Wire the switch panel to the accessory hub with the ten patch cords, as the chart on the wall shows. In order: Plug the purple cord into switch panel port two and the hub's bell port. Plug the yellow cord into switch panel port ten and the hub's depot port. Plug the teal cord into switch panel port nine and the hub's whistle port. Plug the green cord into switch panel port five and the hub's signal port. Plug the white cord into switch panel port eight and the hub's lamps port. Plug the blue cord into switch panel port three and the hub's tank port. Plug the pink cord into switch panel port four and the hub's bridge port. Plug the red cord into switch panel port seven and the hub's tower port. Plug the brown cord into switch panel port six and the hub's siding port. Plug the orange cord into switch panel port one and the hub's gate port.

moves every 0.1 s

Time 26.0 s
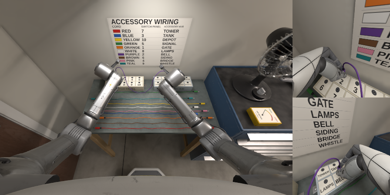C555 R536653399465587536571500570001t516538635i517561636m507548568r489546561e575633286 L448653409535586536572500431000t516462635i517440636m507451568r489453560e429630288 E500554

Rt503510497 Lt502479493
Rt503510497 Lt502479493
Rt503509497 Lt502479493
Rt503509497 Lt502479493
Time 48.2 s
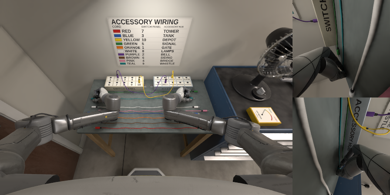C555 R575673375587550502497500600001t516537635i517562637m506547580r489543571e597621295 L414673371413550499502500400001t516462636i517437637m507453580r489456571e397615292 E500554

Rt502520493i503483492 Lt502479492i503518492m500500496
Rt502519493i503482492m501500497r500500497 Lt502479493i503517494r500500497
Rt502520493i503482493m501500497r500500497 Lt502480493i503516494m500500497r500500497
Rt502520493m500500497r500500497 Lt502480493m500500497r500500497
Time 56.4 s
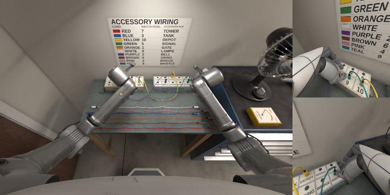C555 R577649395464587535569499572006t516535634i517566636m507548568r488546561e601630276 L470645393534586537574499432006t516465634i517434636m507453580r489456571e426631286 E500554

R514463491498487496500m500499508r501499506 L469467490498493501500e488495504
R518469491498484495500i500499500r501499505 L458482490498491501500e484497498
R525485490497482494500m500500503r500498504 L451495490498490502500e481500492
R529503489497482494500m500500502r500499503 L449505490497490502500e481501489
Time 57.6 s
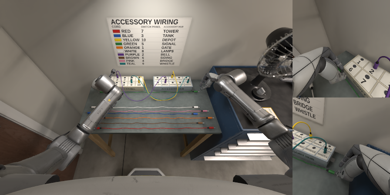C555 R594661388474597501504500600005t516535634i517566636m507547580r489543572e627611276 L433660385514591539594500467005t516464634i517435636m507453581r489456571e419634276 E500554

R499503499499495498500 L499506499
hold
R499499499500500500500 L499499499
R499499499
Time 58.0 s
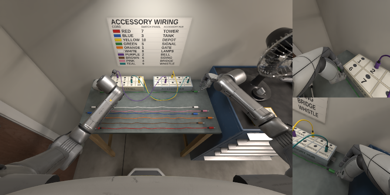C555 R594662388475597499499500600005t516535634i517566636m507547580r489543572e628610277 L433662385512591539595500469005t516464634i517435636m507453581r489456571e420634276 E500554

R498500499 L499500499t500499500i500502500
R494504499 L499505499t501496500i500505500
R490509499 L499511499
R487514499500499500500 L499515499t500499500i500502500
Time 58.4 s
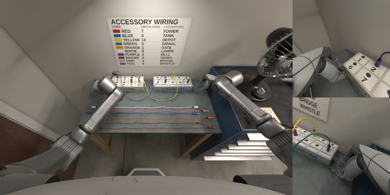C555 R591665388475597499499500600005t516535634i517566636m507547580r489543572e626611277 L433665385512592538595500469000t517461634i517439636m507453580r489456571e420635276 E500554

R486516499 L499517498t500494498i501507497m500500499r500500499
R490516499 L500516498t500499500i500501500m500500499r501500500
R495515499501499500500 L500513499t500499500i500502500
R498511499 L500509499t500494498i501506498m500500498r500500498
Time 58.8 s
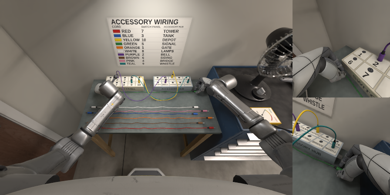C555 R588672388475597499498500600005t516535634i517566636m507547580r489543572e622615277 L433671385512592538595500469000t517459634i518441635m507453580r490456571e422636274 E500554

R499506499 L499505499t501486495i503515494m500500496r500500497
L499502499t500501501i500496501m500500501r500500501
Lt499504501i499495501r500500502
Lt500499500i500501500m500500502r500500501
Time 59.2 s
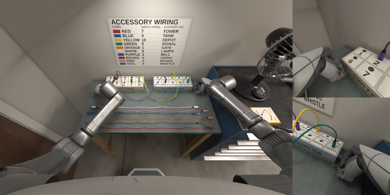C555 R588673389475597500497500600005t516535634i517566636m507547580r489543572e622615278 L433672385512591539595500469000t517457633i518442635m507453579r490457571e422636275 E500554

Lt500495498i501508497m500500497r500500497
Lt500493498i501509497
Rt500501500i500497500 Lt500495498i501506498m500500496r500500497
Rt501504500i501494500 Lt500495499i501504499m500500497r500500497
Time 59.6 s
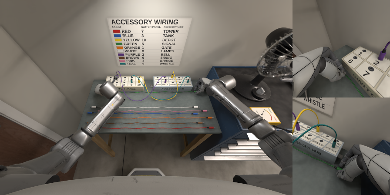C555 R588673389475597500497500600005t516535634i517565636m507547580r489543572e622615278 L433673385512591539595500469000t518456633i518444634m507453575r490456567e422636275 E500554

Ri501494500 Lt500496499m500500497r500500497
Rt501505500i501493500 Lt500496499i500504499m500500497r500500497
R499504499t500502499i500497499 Lt500498499i500503499m500500497r500499497
Rt501507498i501493497m500500499r500500499 Lt500499500i500502500m500499498
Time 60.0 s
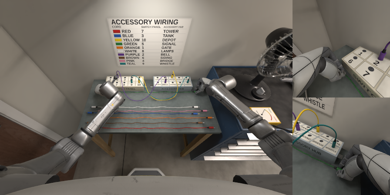C555 R588672389475597500497500600002t516535635i517559637m507547580r489543571e622615278 L433672385512591539595500469000t517457633i518444635m507453572r490456563e422636275 E500554

Rt501512496i502489495m500500496r500500497 Li500501500m500499500r499499500
Rt501515496i502488494 Lt500500501i500500499m500500502r500500502
R499504499500500500500t501515496m500500496r500500497 Li500501499m500500503r500500503
Rt501515496m500500497r500500497 Lt500501500m500501503r500500503
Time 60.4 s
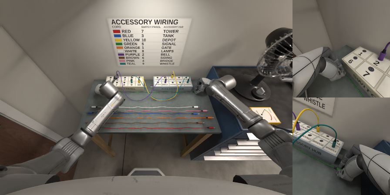C554 R588673389475597499497500600001t516536634i518559635m507547576r489543568e622615279 L433672385512591539595500469000t517456634i518443635m507453574r489456565e422636275 E500554

R499503499t501515496m500500497r500500497 L500502499i500501500m500500503r500500503
R500503495t502515496m500500497r500500497 L500502496m500500503
R499503491t502515496m500500497r500501497 L500501492r500501502e496501496
R499502485t501513496i502487496m500500497r500501497 L499501487i500501500m500500502
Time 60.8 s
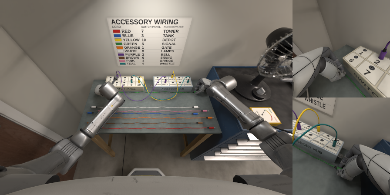C555 R588672387475597499497500600000t517539634i517561636m507547572r489544564e622615276 L433672383512591539595500469000t518456633i518442635m507453577r489456568e421636273 E500554

R499502480t501511496m500500497r500501497 L499501484t499502501
R500501479t501511497i503485495m500500497 L499501482r500500501
R500501481t501511496m500501497r500501498 L499501483
R499501486t501511496 L499501488
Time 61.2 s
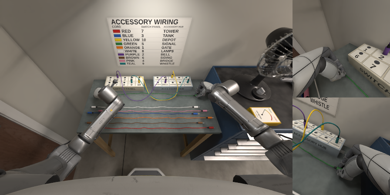C555 R588672380475597500497499600000t517539634i518561636m507548568r489545561e625616270 L434672377512591539595500469000t517457634i518443635m507453578r489456569e420638268 E500554

R499500491t501511496r500502499 L499501492
R500500495t501512496 Lm500500501
R500500497t501512496
Rt501512496
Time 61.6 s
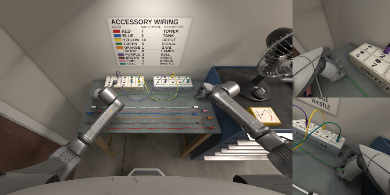C555 R588672378475597500497500600000t517538634i519560636m507548568r489547560e626616268 L434672376512591539595500469000t517457634i518443635m507453579r489456569e420639266 E500554

Rt501512496
Rt501509498i501489496 Lr500500501
Rt500503499i500496499 Lt500503500i500498500
Rt500499500i500501500 Lt499506500i499494500m500500501r500500501
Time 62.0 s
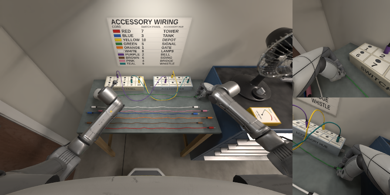C555 R588672378475597500497500600001t516537634i518561636m507548568r489547560e626616268 L434672376512591539595500469000t517457633i518442635m507453579r489456570e420638266 E500554

Lt499508501i499492500r500500501
Ri500501500 Lt499508501i499492500
Rt500499500i500501500 L499501499t498508502i499493501
Rt500497500i500503500 Lt498509502
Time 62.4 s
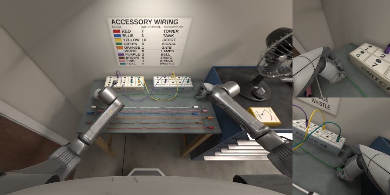C555 R588672378475597499497500600002t516536634i518562636m507548568r489547560e626616268 L433672376512591539595500469000t517459633i517436635m507453580r489456571e420639267 E500554

Ri500504500 Lt498510502i499496501
Rt500497500i500504500 Lt498510502i499496501
Lt498510502
Rt499497500i499503500
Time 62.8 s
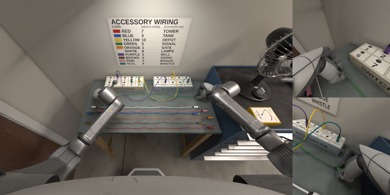C555 R588673378475597499497500600005t516535634i519564636m507548568r489547560e626616268 L433672376512591539595500469004t516463634i517433636m507453580r489456571e420638267 E500554

Lt498509502
Lt498509502i499499500
R499499499t500501501i498501500m500499512r500497511 L500500499i500499500
R499498499t500503500i499496499 L500499499t498509502
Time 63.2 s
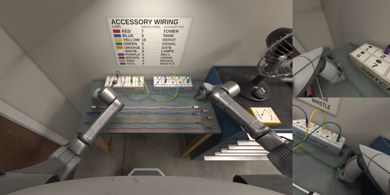C555 R588672378475597499497500600006t516534634i517566636m507547574r489544566e626616268 L433672376512591539595500469007t516465635i516433636m507453580r489456571e420638267 E500554

R500495499t501510498i501489497m500500507r500498506 L500496499i500501500
R500492499500500499500t501516495i503484494m500500497r500500497 L500493499t499507501i500502500
R499490499500500497500t499499501i499504501m500500502r500500501 L500490499498502502500t500502500
R498489499500500494500t499493502i498511503m500500502 L500488500496504505500t501495499
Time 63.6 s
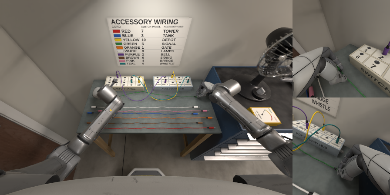C555 R588670377478598499498500600000t517540633i518559634m507547578r489544569e626616268 L433669375511592536595502467012t515472636i517434636m507453580r489456571e419638267 E500554

R497489500500500491500i498509503 L500488500494507509500t501493499e492492515
R497489500500500488500m500500501 L500488501492510512500t501494499
R496489499500500487500 L500488501491511513500
R496489499501500487500 L501488501490510513500
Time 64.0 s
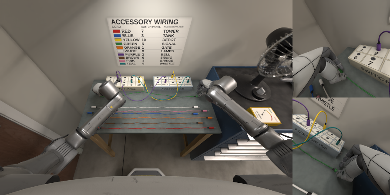C555 R588665378495600500498500600005t516535634i517565636m507547580r489544571e626616270 L433664375498597524588513454006t516465635i517434636m507453580r489456571e416635273 E500554

R497489499501500486500 L501488500491510512500
R497489499500500486500 L501488500491510512500
R497489499500500487500 L501488500491510513500
R497490499500499487500e497496514 L501488501491511513500
